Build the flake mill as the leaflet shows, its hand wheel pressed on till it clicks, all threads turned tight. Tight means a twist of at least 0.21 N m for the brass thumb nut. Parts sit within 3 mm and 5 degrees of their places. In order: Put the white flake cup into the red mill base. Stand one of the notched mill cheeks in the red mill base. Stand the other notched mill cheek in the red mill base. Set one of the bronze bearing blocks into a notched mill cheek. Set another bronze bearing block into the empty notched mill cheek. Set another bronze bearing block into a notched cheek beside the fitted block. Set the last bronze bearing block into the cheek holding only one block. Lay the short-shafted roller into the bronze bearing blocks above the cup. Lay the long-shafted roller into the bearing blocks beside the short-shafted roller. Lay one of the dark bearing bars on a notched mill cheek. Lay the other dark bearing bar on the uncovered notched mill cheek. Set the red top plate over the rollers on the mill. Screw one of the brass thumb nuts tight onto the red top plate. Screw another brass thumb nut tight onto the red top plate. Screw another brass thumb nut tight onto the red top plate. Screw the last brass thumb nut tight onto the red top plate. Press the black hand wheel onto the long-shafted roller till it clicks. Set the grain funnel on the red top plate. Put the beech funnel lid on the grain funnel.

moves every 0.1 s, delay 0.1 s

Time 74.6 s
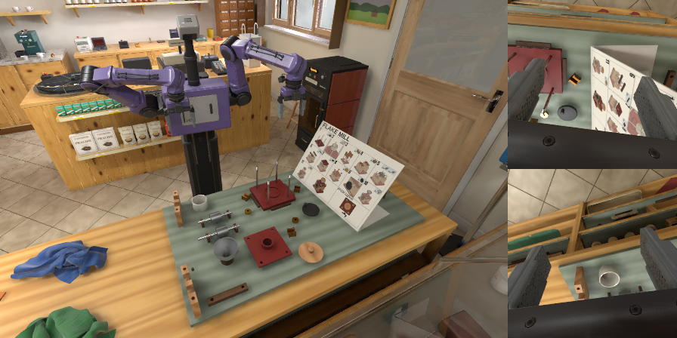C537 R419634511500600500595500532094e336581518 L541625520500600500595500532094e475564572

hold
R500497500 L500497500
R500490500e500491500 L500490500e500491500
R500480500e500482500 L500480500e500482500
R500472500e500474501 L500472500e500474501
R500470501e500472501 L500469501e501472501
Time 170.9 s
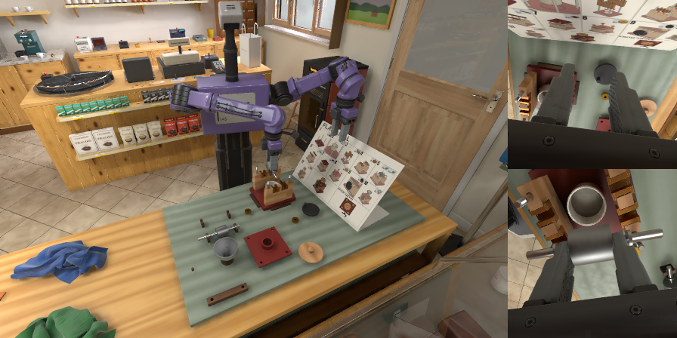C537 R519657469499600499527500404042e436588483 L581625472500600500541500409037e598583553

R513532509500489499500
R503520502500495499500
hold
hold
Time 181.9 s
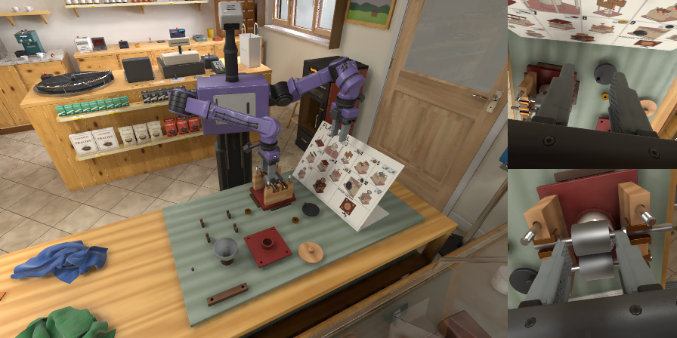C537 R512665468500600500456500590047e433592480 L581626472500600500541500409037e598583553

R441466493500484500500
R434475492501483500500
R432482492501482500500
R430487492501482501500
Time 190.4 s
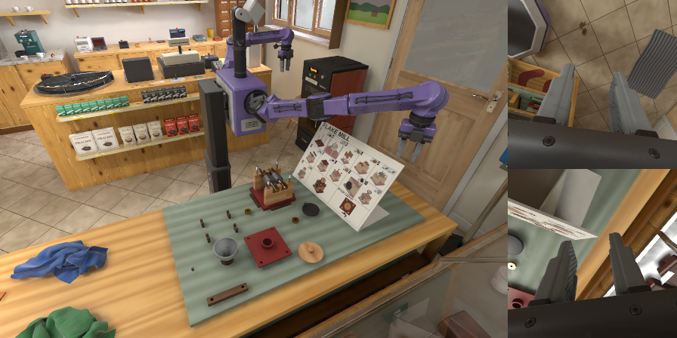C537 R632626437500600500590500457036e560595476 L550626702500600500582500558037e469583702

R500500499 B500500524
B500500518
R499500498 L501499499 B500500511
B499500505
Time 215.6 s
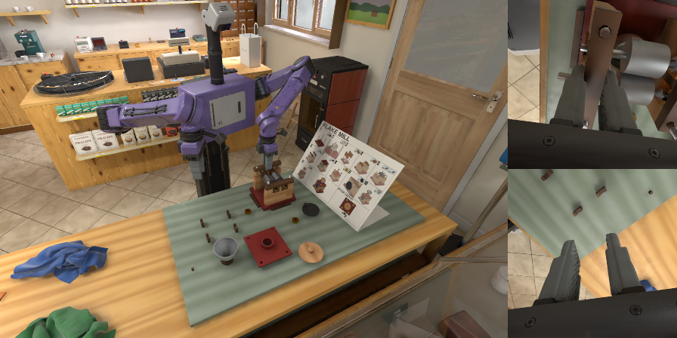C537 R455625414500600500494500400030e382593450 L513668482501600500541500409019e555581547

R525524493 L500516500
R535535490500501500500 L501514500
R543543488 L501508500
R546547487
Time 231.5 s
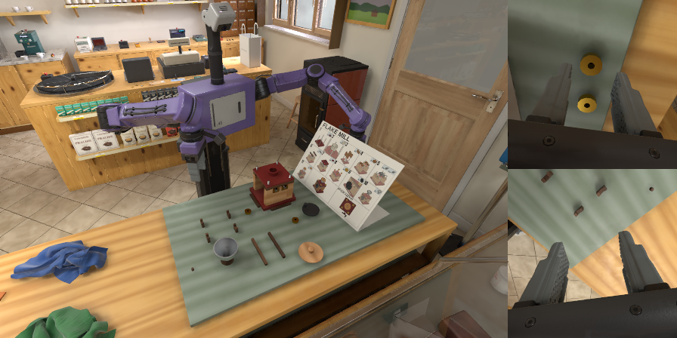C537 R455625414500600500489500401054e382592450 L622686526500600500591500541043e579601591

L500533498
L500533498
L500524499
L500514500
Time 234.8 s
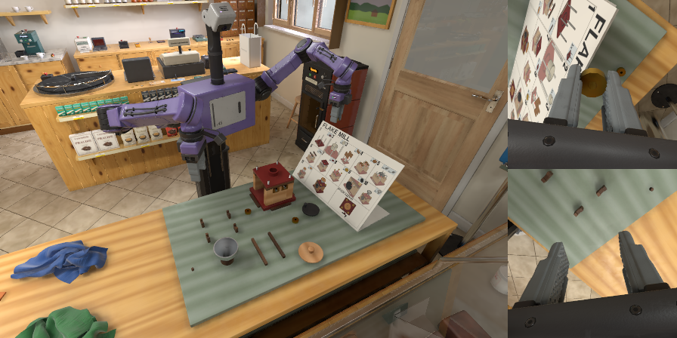C537 R455625414500600500489500401054e382593450 L586626511501600500569499572025e563570592

L431500473500490501500e480480480
L432500473500491500500
L431500473499491501500
L432501473499492501500
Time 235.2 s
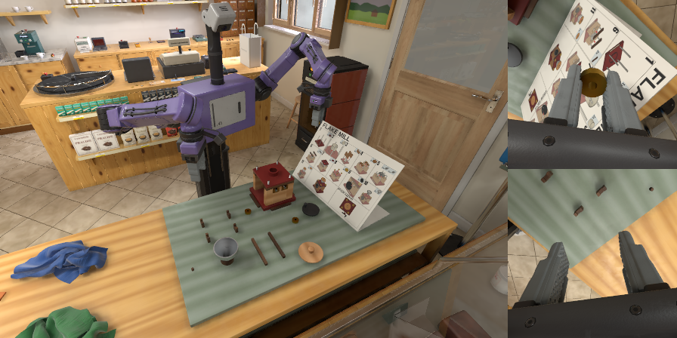C537 R455625414500600500489500401054e382593450 L564626502501600500561499579025e557563586

L432501473499492501500e473484472
L433505473499492501500e473487469
L435512474500492500500e474491468
L446530479500492500500
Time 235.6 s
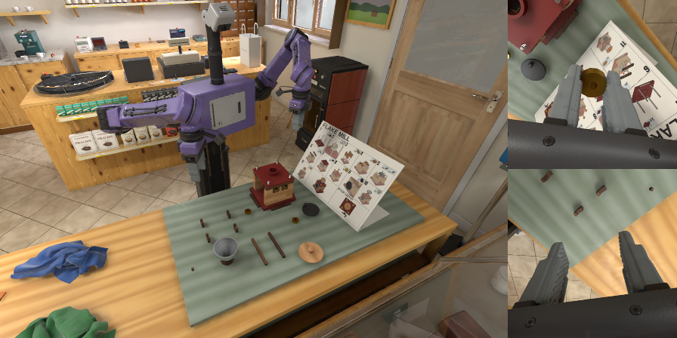C537 R455625414500600500489500401054e382593450 L542627494500600500553500585025e547557577

L458547484500493501500
L474560489499494501500
L485564494499494501500e499510472
L494555497e503511478
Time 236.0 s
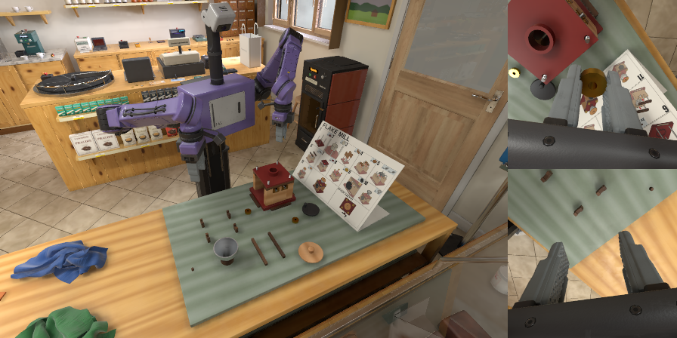C537 R455625414500600500489500401054e382593450 L526639488501600501545499589025e541557566

L498542499
L499524499
hold
hold
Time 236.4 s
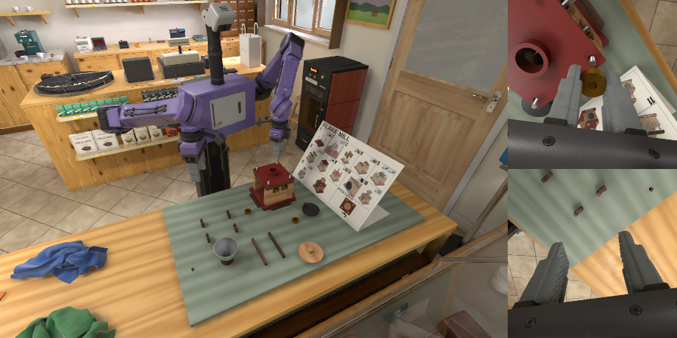C537 R455625414500600500490500401054e382593450 L525655487500600500542500591025e542560559

hold
hold
L501507500
L501514500
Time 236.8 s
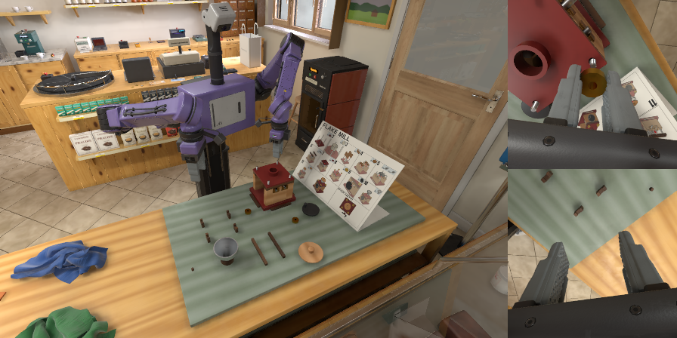C537 R455625414500600500489500401054e382593450 L525655487500600500542500591025e542560559

L501520501
L501520500
L500517500
L500513500
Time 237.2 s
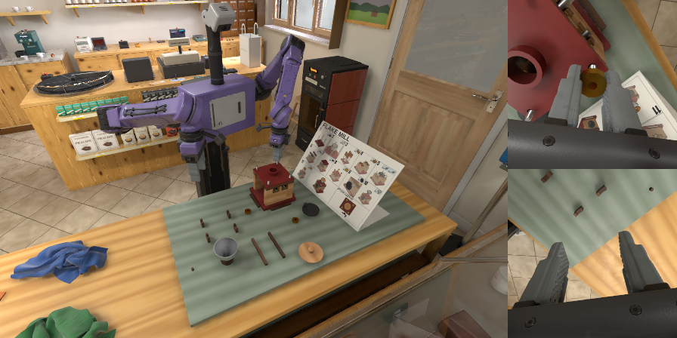C537 R455625414500600500489500401054e382593450 L525661487500600500542500591025e542561557

hold
hold
L500501500
hold
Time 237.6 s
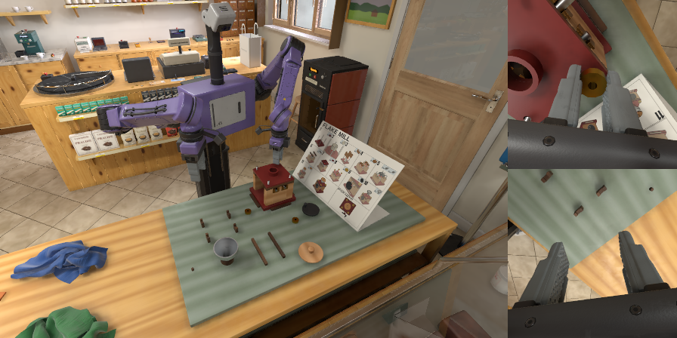C537 R455625414500600500489500401054e382593450 L525664487500600500542500591025e542562555

hold
L500503500
L500506500
L500507500
L500505500500503500500
L500503499499523500500e515509501
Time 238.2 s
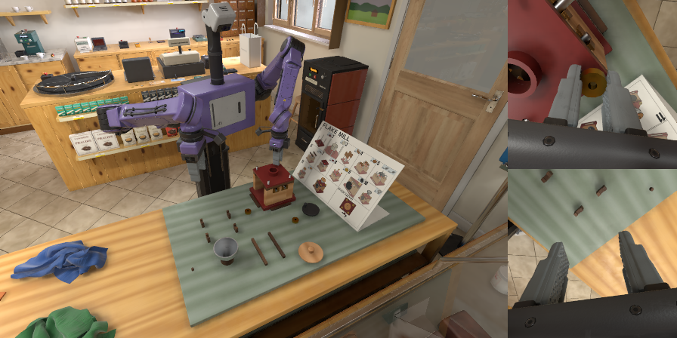C537 R455625414500600500489500401054e382593450 L525665488500600501542500591025e542563554

L500502500500546500500
L500502500500564500500e534523504
L500502500500571501500
L500502500500574501500
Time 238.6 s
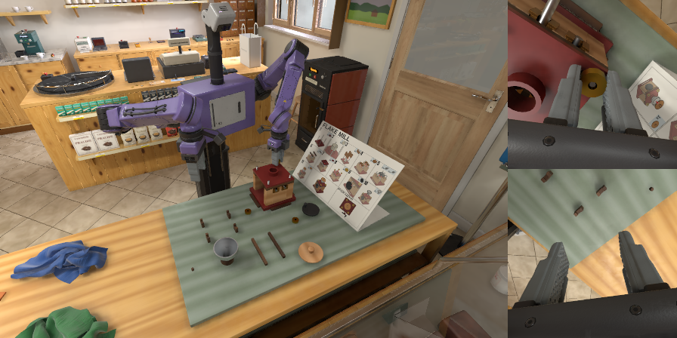C537 R455625414500600500489500401054e382593450 L525666487500600500573500568025e547566555

L500502500500574501500e531530503
L500502500500575500500
L500502501500574500500e527532503
L501502501500575500500
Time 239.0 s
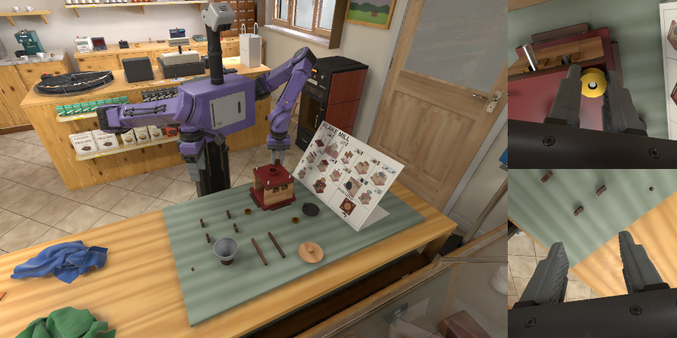C537 R455625414500600500489500401054e382593450 L525666487500600500600500492025e557575556

L501502501500575500500e522532502
L501502500501575500500
L501502500501574500500e517531500
L501502500500574500500
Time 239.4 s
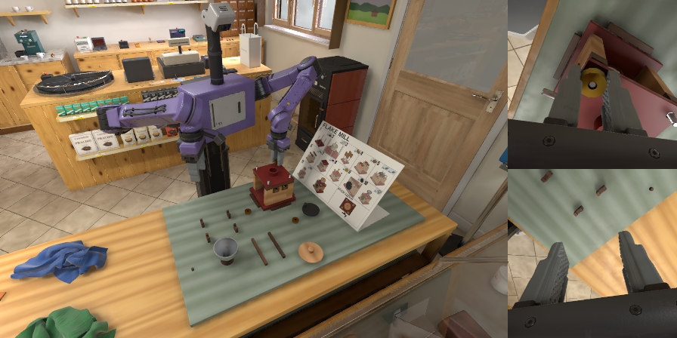C537 R455625414500600500489500401054e382593450 L525666487500600500561500420025e564584557

L502502500500575500500
L502502500500575500500e512529501
L502502500500575500500
L502502499501574500500e509529499
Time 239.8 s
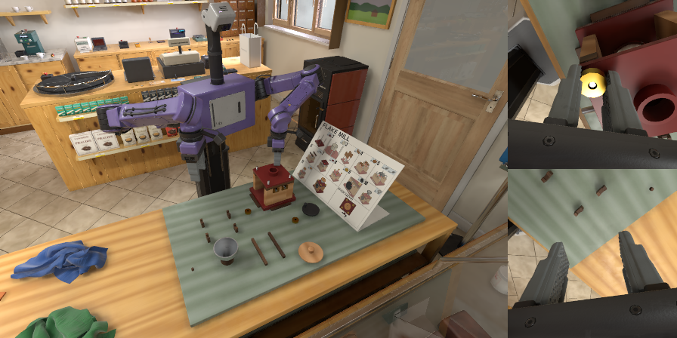C537 R455625414500600500489500401054e382593450 L525666488500600500481500402025e569593557

L502502499501575500500
L502502499501575500500e507530499
L501502499500575500500
L501502499500574500500
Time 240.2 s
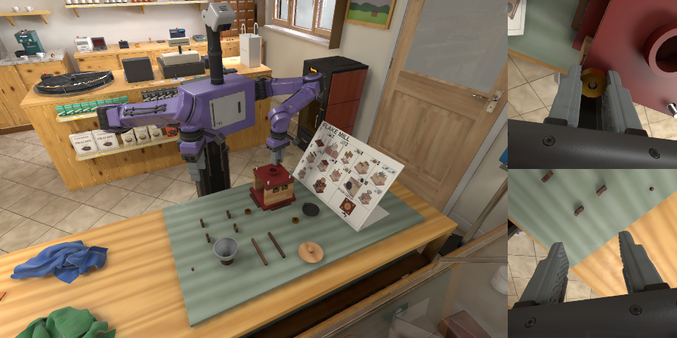C537 R455625414500600500490500401054e382593450 L525666488500600500415500448025e571602557

L501502499500574500500e504527500
L501502499500575500500
L501502499500575500500e502531499
L500502499500575500500
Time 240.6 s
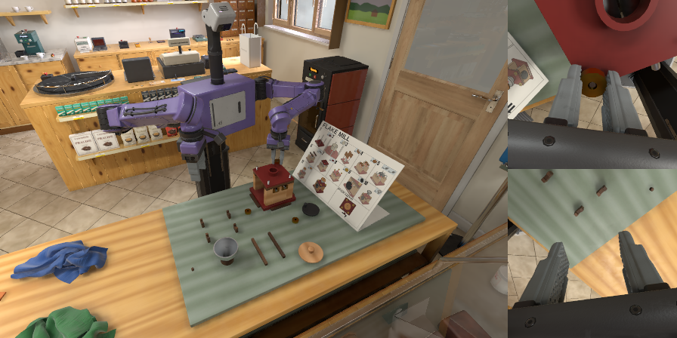C537 R455625414500600500490500401054e382593450 L525666488500600500404500528025e573610557

L500503499500571500500
L500502499500551500500
L500503499500525500510
L500502499500488500509e499499498
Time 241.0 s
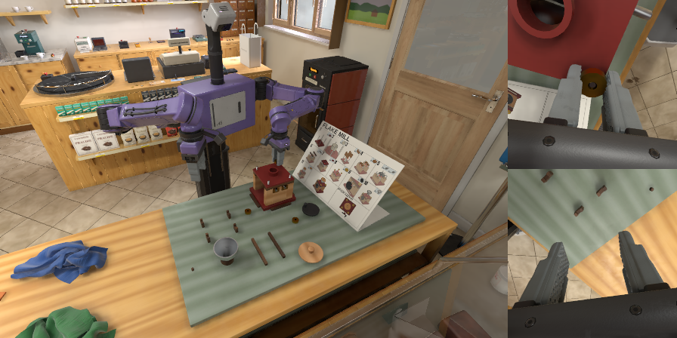C537 R455625414500600500489500401054e382593450 L525666488500600500452500588025e573618556

L500502499500457500500
L500500499500437500500e499481499
L500499500500428500500
L500499501500426500500e499477501
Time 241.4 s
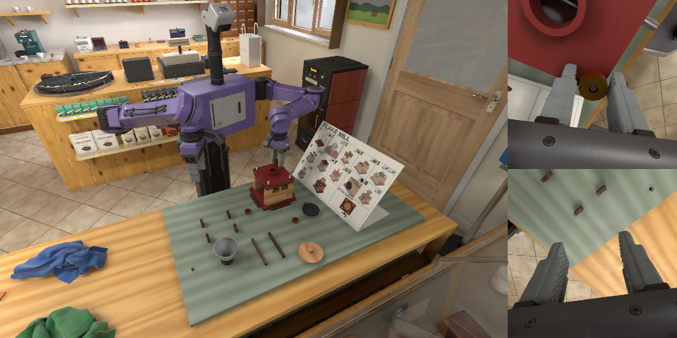C537 R455625414500600500490500401054e382593450 L525667487500600500428500570034e573615556

L500499501500425500500
L500500500500425500500
L500500500500425500500e496474501
L500500500500425500500
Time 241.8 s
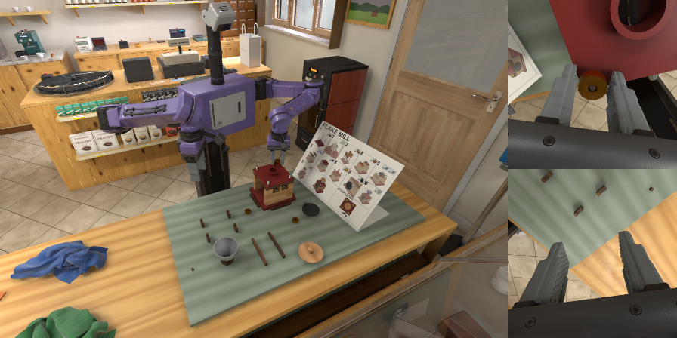C537 R455625414500600500489500401054e382593450 L525666487500600500400500493034e572607556

L500499500500426500500e495477501
L500499500500426500500
L500499501500426500500e492475500
L500500500500425499500
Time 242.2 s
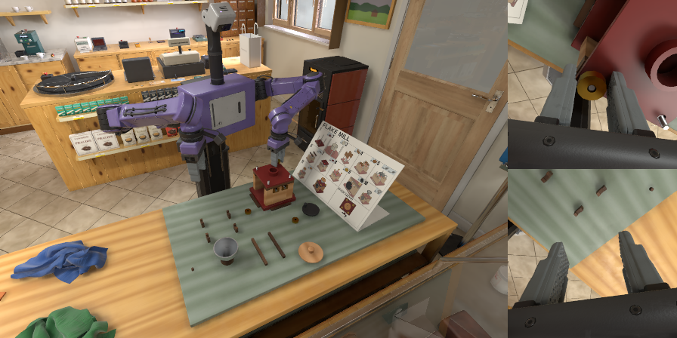C537 R455625414500600500489500401054e382593450 L525666487500600500439500421034e571599557

L500500500500425499500e490474500
L500499500500425500500
L500499500500426500500
L501499500500426500500e485473499
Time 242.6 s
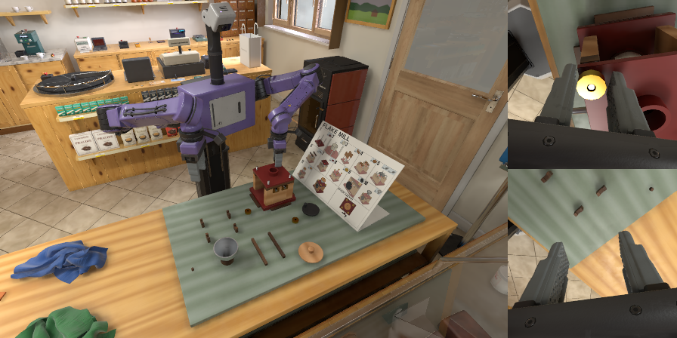C537 R455625414500600500489500401054e382593450 L525666487500600500520500402034e567590557

L500500500500426500500
L500500500500425500500e482474499
L500499500500425500500
L500499501500425500500e477472498
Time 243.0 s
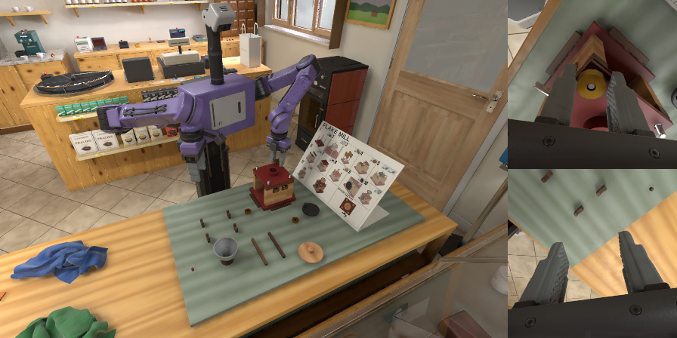C537 R455625414500600500490500401054e382593450 L525666487500600500586500449034e562580556

L500499500500426500500
L500500500500426500500e473473497
L501500500500426500500
L501499500500425500500e468475496
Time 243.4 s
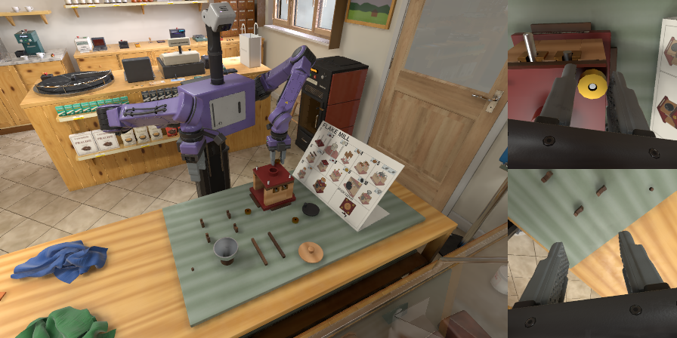C537 R455625414500600500489500401054e382593450 L525666487500600500595500531034e553571555

L500499500500429500500
L500499500500449500500
L500499500500472500500
hold
